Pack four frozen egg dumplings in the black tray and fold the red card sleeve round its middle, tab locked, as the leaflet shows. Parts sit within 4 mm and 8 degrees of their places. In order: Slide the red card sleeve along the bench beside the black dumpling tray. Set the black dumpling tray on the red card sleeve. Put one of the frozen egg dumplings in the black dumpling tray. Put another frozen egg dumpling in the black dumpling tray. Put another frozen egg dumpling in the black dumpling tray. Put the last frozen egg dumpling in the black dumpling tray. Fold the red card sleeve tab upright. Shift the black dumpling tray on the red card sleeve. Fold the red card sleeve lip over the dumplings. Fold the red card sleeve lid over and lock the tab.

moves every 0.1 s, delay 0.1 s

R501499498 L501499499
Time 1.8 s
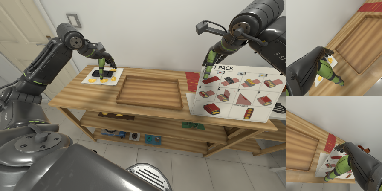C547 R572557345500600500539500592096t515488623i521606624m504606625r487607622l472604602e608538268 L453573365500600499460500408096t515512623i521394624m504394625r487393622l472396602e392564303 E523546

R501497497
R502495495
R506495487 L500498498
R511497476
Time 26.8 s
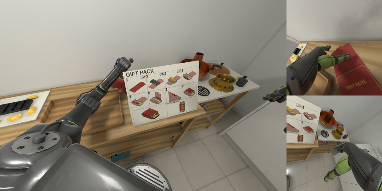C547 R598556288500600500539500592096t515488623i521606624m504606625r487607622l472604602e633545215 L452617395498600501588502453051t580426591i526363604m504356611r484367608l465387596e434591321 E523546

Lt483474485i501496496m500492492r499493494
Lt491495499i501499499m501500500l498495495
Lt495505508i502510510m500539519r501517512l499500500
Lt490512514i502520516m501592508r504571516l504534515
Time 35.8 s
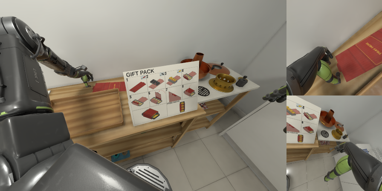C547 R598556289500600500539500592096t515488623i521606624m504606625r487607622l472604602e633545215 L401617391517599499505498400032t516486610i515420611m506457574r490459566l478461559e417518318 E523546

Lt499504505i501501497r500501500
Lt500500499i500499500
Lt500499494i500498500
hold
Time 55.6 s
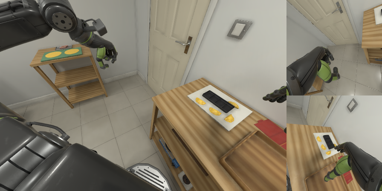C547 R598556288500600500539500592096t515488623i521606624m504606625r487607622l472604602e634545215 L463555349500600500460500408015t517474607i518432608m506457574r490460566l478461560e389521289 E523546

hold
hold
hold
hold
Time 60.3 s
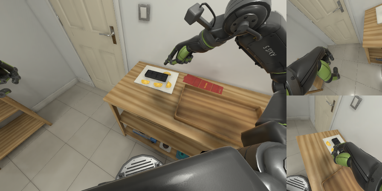C550 R529556332469594484478510597000t533578594i528607624m505540564r490538559l478537554e614547299 L398554302500600500524500403015t517474607i518432608m506457574r490460566l478461560e375520209 E486550

R470495488480508528500
R470489487476509531500
R470483489472510533500
R472477491468512534500
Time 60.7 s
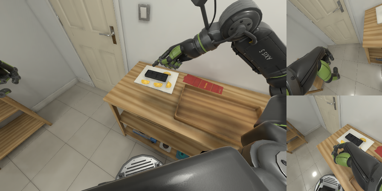C550 R516552326434567465481531593000t533578594i528607624m505540564r490538559l478537554e616550298 L398554302500600500524500403015t517474607i518432608m506457574r490460566l478461560e375519209 E486550

R477471496464514535500
R482465502460515537500
R490463510456516537500
R498462519451516538500
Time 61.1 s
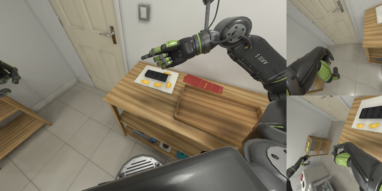C550 R505534327406492466470570565000t533578594i528607624m505540564r490538559l478537554e618555295 L398554302500600500524500403015t517474607i518432608m506457574r490460566l478461560e375520209 E486550

R507463529448516539500
R517468539447515539500
R526476547444515540500
R535486553443515541500
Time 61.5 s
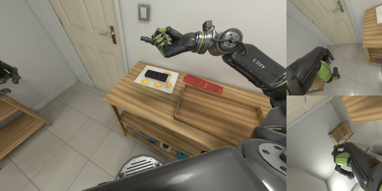C550 R513518345428433520434574513000t533578594i528607624m505540564r490538559l478537554e620558290 L398554302500600500524500403015t517474607i518432608m506457574r490460566l478461560e375520209 E486550

R542499556445515542500
R548511556446515543500
R551524552448515544500e505508490
R553535547449516546500
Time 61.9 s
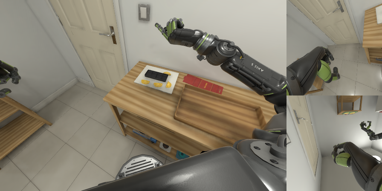C550 R535523372482449584402518491000t533578594i528607624m505540564r490538559l478537554e623561286 L398554302500600500524500403015t517474607i518432608m506457574r490460566l478461560e375520209 E486550

R553542539453517546500
R552550530456518545500
R548556520460519544500
R543558511463521543500
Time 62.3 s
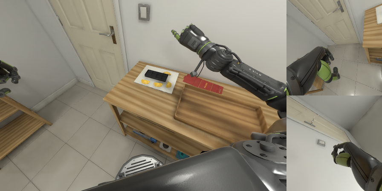C550 R559547386521515597414456525000t533578594i528607624m505540564r490538559l478537554e624562282 L398554302500600500524500403015t517474607i518432608m506457574r490460566l478461560e375519209 E486550

R538557503466522541500
R533555495469523537500
R528552489472523533500
R523547484475523529500e501504496
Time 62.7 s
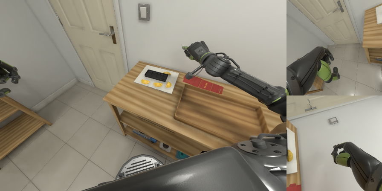C550 R574574384524569568462442573000t533578594i528607624m505540564r490538559l478537554e625563280 L398554302500600500524500403015t517474607i518432608m506457574r490460566l478461560e375519209 E486550

R519542482478522525500e500506497
R515537481481520521500e500506497
R512531481484518518500e500505497
R509524482486516514500
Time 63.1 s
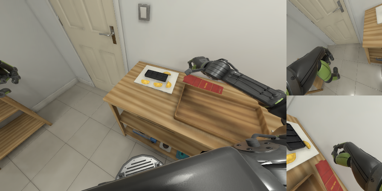C550 R580592375513591538504461592000t533578594i528607624m505540564r490538559l478537554e626565278 L398554302500600500524500403015t517474607i518432608m506457574r490460566l478461560e375519209 E486550

R507519484489513511500
R505514488492510507500
R503509491494507504500
R501504495497503502500
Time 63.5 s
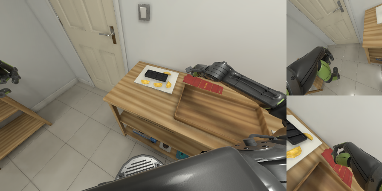C550 R582599369507597524523475594000t533578594i528607624m505540564r490538559l478537554e626565277 L398554302500600500524500403015t517474607i518432608m506457574r490460566l478461560e375519209 E486550

R500500498499501501500
hold
hold
hold
R502503504
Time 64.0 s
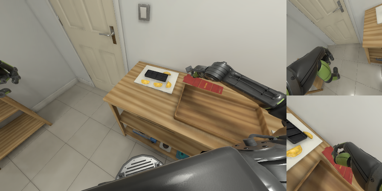C550 R582599368506597523524476594000t533578594i528607624m505540564r490538559l478537554e626565277 L398554302500600500524500403015t517474607i518432608m506457574r490460566l478461560e375519209 E486550

R505508509
R512517521
R518526534500501500500
R523532544501502500500
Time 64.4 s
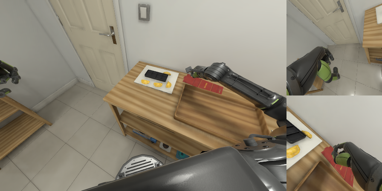C550 R586605375506597523524476594000t533578594i528607624m505540564r490538559l478537554e623572280 L398554302500600500524500403015t517474607i518432608m506457574r490460566l478461560e375519209 E486550

R525534546501502500500
R520532536
R513529524501501499500
R507520511
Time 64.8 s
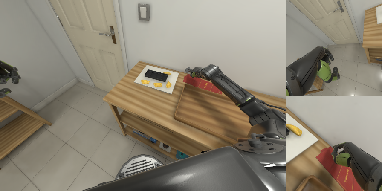C550 R595619391506597522527477594000t533578594i528607624m505540564r490538559l478537554e614583287 L398554302500600500524500403015t517474607i518432608m506457574r490460566l478461560e375519209 E486550

R503511503
hold
hold
hold
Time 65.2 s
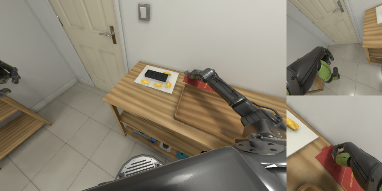C550 R596624393507597523527476593000t533578594i528607624m505540564r490538559l478537554e613584287 L398554302500600500524500403015t517474607i518432608m506457574r490460566l478461560e375519209 E486550

R500499500
R500500500
R500505501
R500510502
R500511501
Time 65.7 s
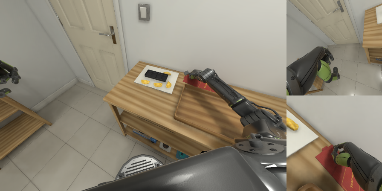C550 R596626394507597523527476593000t533578594i528607624m505540564r490538559l478537554e612586288 L398554302500600500524500403015t517474607i518432608m506457574r490460566l478461560e375519209 E486550

R500509500
R500506499i501503498
Ri501503498
Ri501502498
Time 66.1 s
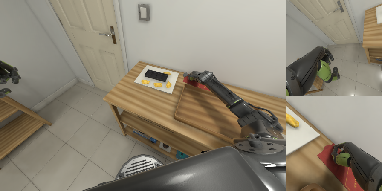C550 R596628395507597525527474593000t533578594i528608623m505540564r490538559l478537554e612587288 L398554302500600500524500403015t517474607i518432608m506457574r490460566l478461560e375519209 E486550

R500503500i501502497
hold
R500503500i500501497
R498502499i500500497
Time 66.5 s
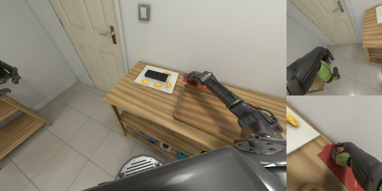C550 R596629395507597524527475593000t533578594i529611620m505540564r490538559l478537554e612587288 L398554302500600500524500403015t517474607i518432608m506457574r490460566l478461560e375519209 E486550

R496501497i500500498
R491501494i500497499
R487501493i500498500
R486501492i500498501
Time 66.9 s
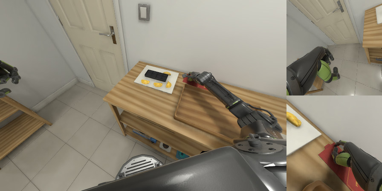C550 R594629393507597524527475593000t533578594i529612617m505540564r490538559l478537554e611588287 L398554302500600500524500403015t517474607i518432608m506457574r490460566l478461560e375519209 E486550

R487501492i500498502
R490501494
R494501497
R497501498i500496503
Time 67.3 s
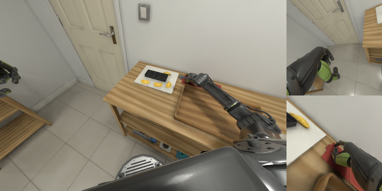C550 R589630391507597524527475593000t533578594i529613618m505540564r490538559l478537554e611589286 L398554302500600500524500403015t517474607i518432608m506457574r490460566l478461560e375519209 E486550

hold
Ri501495503
R500502500i501495503
hold
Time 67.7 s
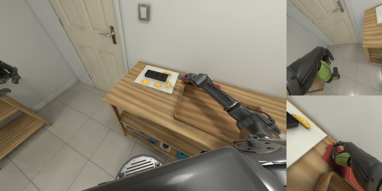C550 R589629391507597525527474593000t533578594i529614619m505540564r490538559l478537554e611589286 L398554302500600500524500403015t517474607i518432608m506457574r490460566l478461560e375519209 E486550

R500501500i501494503
R500495500i501493503
R499487501498500501500i501492504
R495479508495504506500i500492503
R490473516491508511500i500498501
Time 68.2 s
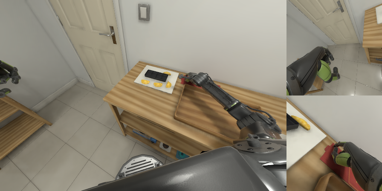C550 R588626391506597523528477593000t533578594i530607623m505540564r490538559l478537554e610588289 L398554302500600500524500403015t517474607i518432608m506457574r490460566l478461560e375519209 E486550

R486474521489510515500i499503499
R485477521489510515500i499505498
R488482517491508512500
R493487510494505508500
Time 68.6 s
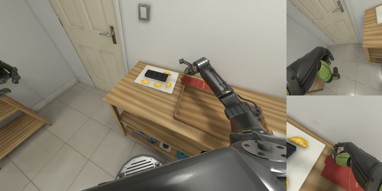C550 R581616399487599508544499590000t533578594i529609622m505540564r490538559l478537554e599585303 L398554302500600500524500403015t517474607i518432608m506457574r490460566l478461560e375519209 E486550

R497493504497503504500
hold
hold
hold
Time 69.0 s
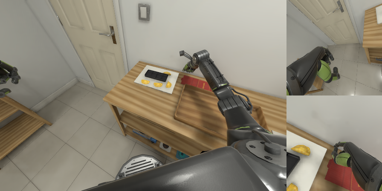C550 R580614400482598504547505588000t533578594i528610621m505540564r490538559l478537554e597584305 L398554302500600500524500403015t517474607i518432608m506457574r490460566l478461560e375520209 E486550

hold
Rt500494508i498500500m500500501
Rt497470526i494499502m500501503r500500501
Rt491441532i491497502m501501505r500501503l501500501
Rt485424521i491496502m501503508l501501503
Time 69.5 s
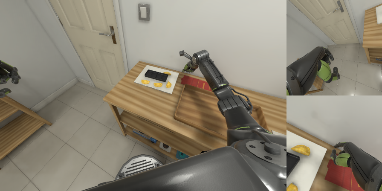C550 R580614400482598504547505588008t530552618i523610623m506541567r490538560l478537554e597584305 L398554302500600500524500403015t517474607i518432608m506457574r490460566l478461560e375519209 E486550

Rt485438506i492496501m501502507r500502506
Rt490462497m500502505r500501504l501501503
Rr500501503
Rt499494498r500501501
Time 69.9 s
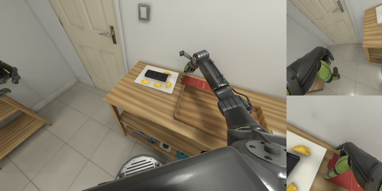C550 R580614400482598504547505588070t516490624i515606624m506543574r490539565l479538558e597584305 L398554302500600500524500403015t517474607i518432608m506457574r490460566l478461560e375519209 E486550

Rt500508501i500494502r500501501l500501502
Rt500515500i500488502
Rt499515498
Rt499511493i500488497
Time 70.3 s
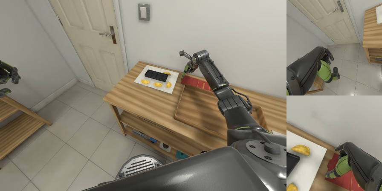C550 R580614400482598504547505588052t515502624i515595626m506543574r490540566l479539560e597584305 L398554302500600500524500403015t517474607i518432608m506457574r490460566l478461560e375519209 E486550

Rt500512486i500490492
Rt501510485i500488484
Rt501505491i501490485
Rt500503495i500497492
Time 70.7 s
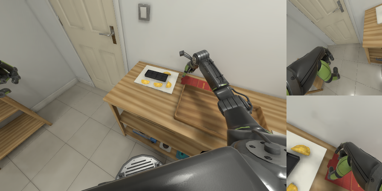C550 R580614400482598504547505588032t516515609i515580611m506543574r490540566l479539560e597584305 L398554302500600500524500403015t517474607i518432608m506457574r490460566l478461560e375519209 E486550

Rt500502500i500500501
Rt500508498i500494500m500500498r500500498l500500498
Rt500502500i501496498m499500500r500500499l500500499
Rt500506499i501492496m500500498r500500498l500500498
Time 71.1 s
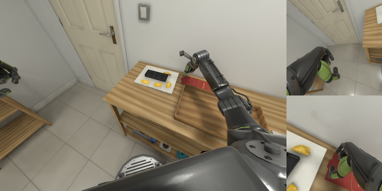C550 R580614400482598504547505588024t516520607i516575609m506543573r490540565l479539559e597584305 L398554302500600500524500403015t517474607i518432608m506457574r490460566l478461560e375519209 E486550

Rt500496500i500503498m500500501r500500501l500500501
R501498500
R501498501
Rm500500501
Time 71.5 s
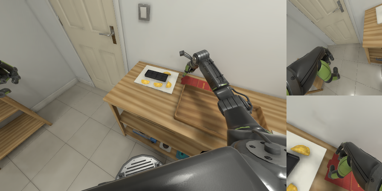C550 R580614401482598504547505588029t516517607i516577607m506543574r490540566l478539560e597584305 L398554302500600500524500403015t517474607i518432608m506457574r490460566l478461560e375519209 E486550

R500499500
R501499500
R501499500
R501499500
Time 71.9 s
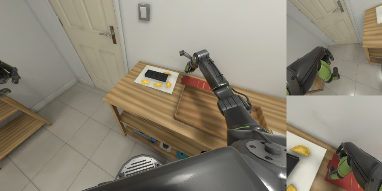C550 R580614401482598504547505588030t516516607i516578607m506543574r490540566l478539560e597584305 L398554302500600500524500403015t517474607i518432608m506457574r490460566l478461560e375519209 E486550

R501499501
hold
R500499500
R500501500
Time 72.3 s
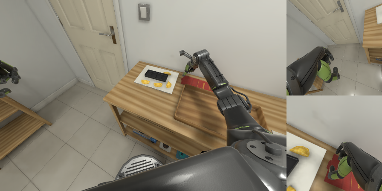C550 R580614402482598504547505588030t516516607i516578607m506543574r490540566l478539560e596584306 L398554302500600500524500403015t517474607i518432608m506457574r490460566l478461560e375519209 E486550

R501503500
R501509500
R501514500
R500516500
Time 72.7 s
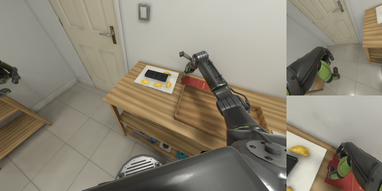C550 R581618402482598504547505588030t516516607i516578607m506543574r490540566l478539560e596585305 L398554302500600500524500403015t517474607i518432608m506457574r490460566l478461560e375519209 E486550

R500514500
R500510499
R500505499
hold
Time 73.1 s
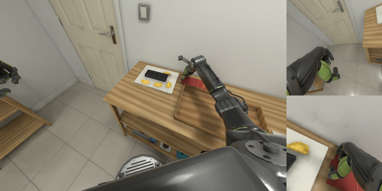C550 R581623402482598504547505588030t516516607i516578607m506543574r490540566l478539560e595587305 L398554302500600500524500403015t517474607i518432608m506457574r490460566l478461560e375519209 E486550

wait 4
R500498499
hold
hold
hold
R499499498
R498500496500499500500
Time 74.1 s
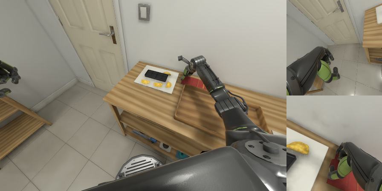C550 R580623402482598504547505588030t516516607i516578607m506543574r490540566l478539560e595587305 L398554302500600500524500403015t517474607i518432608m506457574r490460566l478461560e375519209 E486550

R498500495
R497500494
R497502495
R499503498
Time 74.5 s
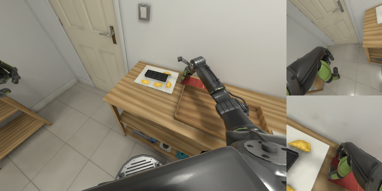C550 R579624400482598504546505588030t516516607i516578607m506543574r490540566l478539560e596588303 L398554302500600500524500403015t517474607i518432608m506457574r490460566l478461560e375519209 E486550

R500503499
R500504499500499500500
R500504499
R500504499
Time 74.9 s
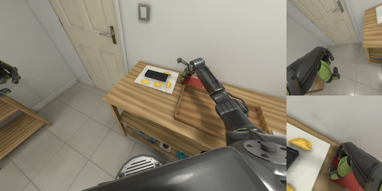C550 R579626400482598504546505589030t516516607i516578607m506543574r490540566l478539560e596588303 L398554302500600500524500403015t517474607i518432608m506457574r490460566l478461560e375519209 E486550

R500504499
R500504499
R500504499
R500505499
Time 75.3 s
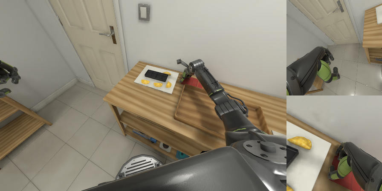C550 R579628400482598504546505589029t516516607i516577607m506543574r490540566l478539560e596589303 L398554302500600500524500403015t517474607i518432608m506457574r490460566l478461560e375519209 E486550

R500498499
hold
Ri500500501
hold
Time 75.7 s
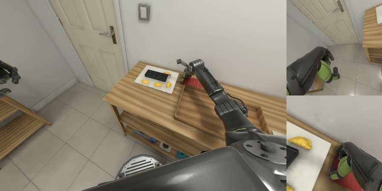C550 R579627400482598504546505589030t516516607i516577607m506543574r490540566l478539560e596589303 L398554302500600500524500403015t517474607i518432608m506457574r490460566l478461560e375519209 E486550

hold
hold
R501500499501501500500
R502501498502501500500
R502501497502501499500
